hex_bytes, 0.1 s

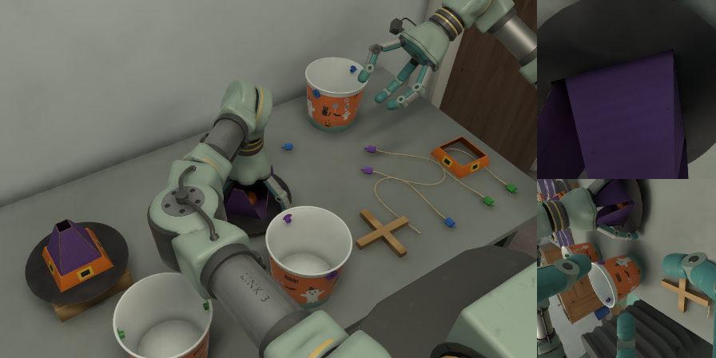R 220 581 797, -67 63 -39, 73 63 -26, 67, tips 0 -41 146, 36 21 147, -36 21 147. L -24 776 697, 1 100 2, 0 -2 100, 142, tips 0 89 142, 78 -46 141, -80 -45 140. Base. Camera 1594, 1 72 70, 100 -2 0

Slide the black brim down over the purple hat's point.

8008008008008008008888008008008008008008008008008028057F67F77F8803000800800800800800800800800800800800800
